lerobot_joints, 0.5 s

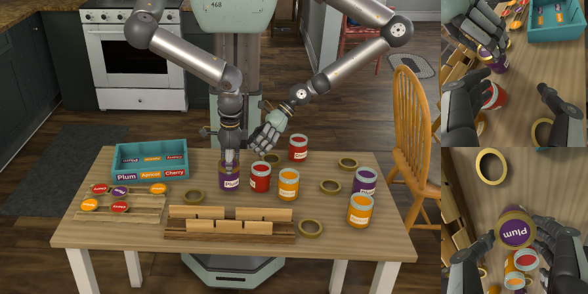R joints 78 6 -111 86 -67 -9 -11, 447 9 920, -3 -1 -100, -100 -2 3, 64, tips 0 -39 145, 23 37 147, 0 42 147, -23 33 146. L joints 47 61 -117 123 15 -19 110, 339 87 928, 39 -66 -64, -92 -26 -29, 82, tips 0 50 145, 23 -48 146, 0 -49 147, -23 -49 146. Torso joints 913. Base. Camera 1536 79 1703, -83 -8 -55, -8 100 -2
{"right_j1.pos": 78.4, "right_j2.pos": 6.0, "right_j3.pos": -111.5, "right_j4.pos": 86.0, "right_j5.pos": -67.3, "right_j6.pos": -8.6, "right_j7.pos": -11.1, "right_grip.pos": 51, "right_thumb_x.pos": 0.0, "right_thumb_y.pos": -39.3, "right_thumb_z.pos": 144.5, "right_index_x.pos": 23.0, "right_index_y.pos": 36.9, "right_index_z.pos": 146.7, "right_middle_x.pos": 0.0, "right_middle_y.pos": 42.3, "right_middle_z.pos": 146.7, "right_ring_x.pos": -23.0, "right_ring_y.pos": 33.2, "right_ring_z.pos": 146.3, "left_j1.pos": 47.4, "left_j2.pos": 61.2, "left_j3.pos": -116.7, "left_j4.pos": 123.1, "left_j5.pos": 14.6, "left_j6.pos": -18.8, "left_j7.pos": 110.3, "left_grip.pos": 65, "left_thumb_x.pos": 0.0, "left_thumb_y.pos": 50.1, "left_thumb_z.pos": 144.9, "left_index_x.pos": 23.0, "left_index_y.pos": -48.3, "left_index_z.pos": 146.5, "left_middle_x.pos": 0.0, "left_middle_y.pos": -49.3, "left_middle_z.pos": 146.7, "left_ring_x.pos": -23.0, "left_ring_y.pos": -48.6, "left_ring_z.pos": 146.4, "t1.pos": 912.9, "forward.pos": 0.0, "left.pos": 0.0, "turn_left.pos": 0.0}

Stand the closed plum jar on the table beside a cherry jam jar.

{"right_j1.pos": 76.6, "right_j2.pos": 2.4, "right_j3.pos": -112.8, "right_j4.pos": 75.3, "right_j5.pos": -64.9, "right_j6.pos": -6.1, "right_j7.pos": -17.0, "right_grip.pos": 39, "right_thumb_x.pos": 0.0, "right_thumb_y.pos": -14.3, "right_thumb_z.pos": 138.0, "right_index_x.pos": 23.0, "right_index_y.pos": 22.9, "right_index_z.pos": 144.2, "right_middle_x.pos": 0.0, "right_middle_y.pos": 25.8, "right_middle_z.pos": 144.2, "right_ring_x.pos": -23.0, "right_ring_y.pos": 22.2, "right_ring_z.pos": 144.3, "left_j1.pos": 76.6, "left_j2.pos": 50.5, "left_j3.pos": -114.1, "left_j4.pos": 117.7, "left_j5.pos": -45.1, "left_j6.pos": -22.6, "left_j7.pos": 132.6, "left_grip.pos": 66, "left_thumb_x.pos": 0.0, "left_thumb_y.pos": 50.5, "left_thumb_z.pos": 144.8, "left_index_x.pos": 23.0, "left_index_y.pos": -49.5, "left_index_z.pos": 146.5, "left_middle_x.pos": 0.0, "left_middle_y.pos": -49.5, "left_middle_z.pos": 146.7, "left_ring_x.pos": -23.0, "left_ring_y.pos": -50.0, "left_ring_z.pos": 146.4, "t1.pos": 912.2, "forward.pos": -0.2, "left.pos": -0.1, "turn_left.pos": 0.0}
